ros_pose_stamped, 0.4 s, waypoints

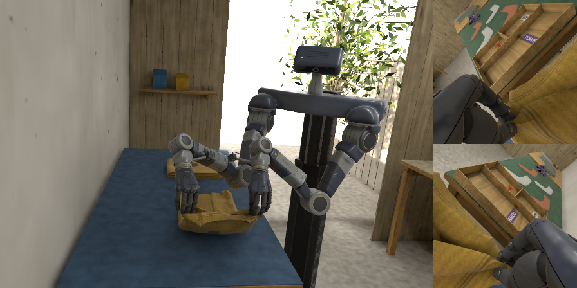R 607 -197 981, 9 7 -99, 62 78 11, 0, tips 16 34 124, 21 47 124, 4 44 124, -13 47 122, -27 49 109. L 472 -28 980, 8 7 -99, -88 -46 -10, 0, tips 16 -33 124, 21 -47 125, 8 -47 126, -12 -47 121, -27 -49 110. Base. Camera 1483 427 1494, -82 -51 -25, -54 84 7
right_pose: {position: {x: 0.6068, y: -0.1969, z: 0.9809}, orientation: {x: 0.329, y: 0.943, z: 0.047, w: 0.029}}
right_gripper: {position: 0.0000}
right_thumb: {thumb_x: 0.0158, thumb_y: 0.0343, thumb_z: 0.1237}
right_index: {index_x: 0.0215, index_y: 0.0467, index_z: 0.1244}
right_middle: {middle_x: 0.0038, middle_y: 0.0440, middle_z: 0.1240}
right_ring: {ring_x: -0.0128, ring_y: 0.0474, ring_z: 0.1221}
right_little: {little_x: -0.0272, little_y: 0.0488, little_z: 0.1091}
left_pose: {position: {x: 0.4725, y: -0.0275, z: 0.9802}, orientation: {x: -0.855, y: 0.517, z: -0.017, w: 0.049}}
left_gripper: {position: 0.0000}
left_thumb: {thumb_x: 0.0161, thumb_y: -0.0329, thumb_z: 0.1239}
left_index: {index_x: 0.0211, index_y: -0.0472, index_z: 0.1246}
left_middle: {middle_x: 0.0078, middle_y: -0.0473, middle_z: 0.1260}
left_ring: {ring_x: -0.0125, ring_y: -0.0471, ring_z: 0.1213}
left_little: {little_x: -0.0271, little_y: -0.0489, little_z: 0.1095}
base: {forward: 0.0000, left: 0.0000, turn_left: 0.000}

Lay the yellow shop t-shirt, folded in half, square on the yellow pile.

right_pose: {position: {x: 0.5791, y: -0.2202, z: 1.1384}, orientation: {x: 0.327, y: 0.935, z: 0.117, w: 0.069}}
right_thumb: {thumb_x: 0.0189, thumb_y: 0.0675, thumb_z: 0.1076}
right_index: {index_x: 0.0184, index_y: 0.0290, index_z: 0.1149}
right_middle: {middle_x: 0.0046, middle_y: 0.0370, middle_z: 0.1202}
right_ring: {ring_x: -0.0127, ring_y: 0.0471, ring_z: 0.1220}
right_little: {little_x: -0.0271, little_y: 0.0488, little_z: 0.1091}
left_pose: {position: {x: 0.4452, y: -0.0503, z: 1.1387}, orientation: {x: -0.850, y: 0.510, z: -0.042, w: 0.127}}
left_thumb: {thumb_x: 0.0195, thumb_y: -0.0669, thumb_z: 0.1086}
left_index: {index_x: 0.0185, index_y: -0.0285, index_z: 0.1150}
left_middle: {middle_x: 0.0046, middle_y: -0.0370, middle_z: 0.1202}
left_ring: {ring_x: -0.0125, ring_y: -0.0469, ring_z: 0.1213}
left_little: {little_x: -0.0272, little_y: -0.0497, little_z: 0.1094}
